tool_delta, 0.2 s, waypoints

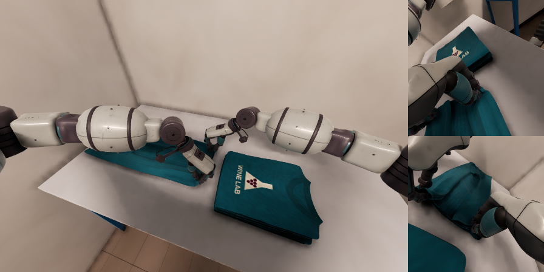R 44 530 475, -9 100 2, -95 -10 30, 0, tips 22 51 153, 30 65 155, 6 62 154. L -14 531 302, -5 100 1, -95 -5 30, 0, tips 22 -44 153, 30 -61 154, 8 -60 153. Base. Head 9 43. Camera 561, 0 68 73, 100 0 0

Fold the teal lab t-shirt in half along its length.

R500499482500500500500t504535484i498475488m501489494 L500499482500500500500t504467486i498523489m500510494 B500500500 E500500
